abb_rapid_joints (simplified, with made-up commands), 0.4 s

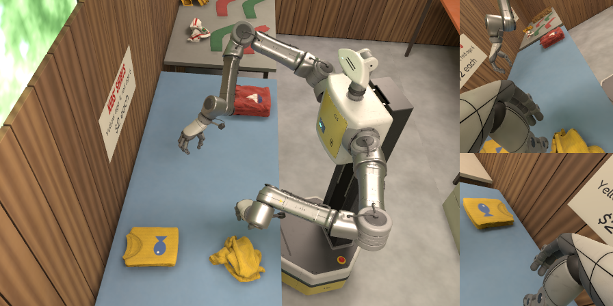R joints 103 55 -119 112 48 -40 93, 689 -130 223, 0 0 -100, 98 22 0, 39, tips 14 23 134, 25 78 135, 6 79 135, -12 79 132. L joints 75 85 -73 112 127 -57 -52, 557 310 261, 0 0 -100, -10 100 0, 27, tips 15 -29 134, 25 -72 136, 7 -72 135, -11 -73 132. Torso joints 743. Base. Camera 877 1109 1590, -19 -64 -74, -97 23 4
T_ROB_R: MoveAbsJ [103.2,54.6,-118.8,112.4,47.7,-39.9,93.2], v10, fine, tool0;
T_ROB_R: g_MoveTo 39.2;
T_ROB_R: Set_thumb [14.0,23.0,134.1];
T_ROB_R: Set_index [24.9,78.1,135.1];
T_ROB_R: Set_middle [6.4,78.6,135.3];
T_ROB_R: Set_ring [-11.5,79.1,131.5];
T_ROB_L: MoveAbsJ [74.8,85.1,-72.9,111.8,127.2,-57.2,-52.1], v10, fine, tool0;
T_ROB_L: g_MoveTo 27.1;
T_ROB_L: Set_thumb [15.0,-28.9,134.0];
T_ROB_L: Set_index [24.6,-72.0,135.6];
T_ROB_L: Set_middle [6.6,-72.3,135.1];
T_ROB_L: Set_ring [-11.5,-72.9,131.6];
Set_torso [743.0];
Set_base [0.0,0.0,0.0];

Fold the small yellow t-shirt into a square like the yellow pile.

T_ROB_R: Set_thumb [13.8,23.5,134.1];
T_ROB_R: Set_index [24.9,78.0,135.1];
T_ROB_R: Set_middle [6.3,78.0,135.3];
T_ROB_R: Set_ring [-11.5,78.6,131.4];
T_ROB_L: MoveAbsJ [74.4,87.6,-76.1,119.0,117.5,-46.6,-35.5], v80, fine, tool0;
T_ROB_L: g_MoveTo 31.4;
T_ROB_L: Set_thumb [15.0,-27.2,134.0];
T_ROB_L: Set_index [24.6,-75.0,135.6];
T_ROB_L: Set_middle [6.6,-74.5,135.1];
T_ROB_L: Set_ring [-11.5,-75.5,131.6];
Set_base [0.0,0.1,0.0];
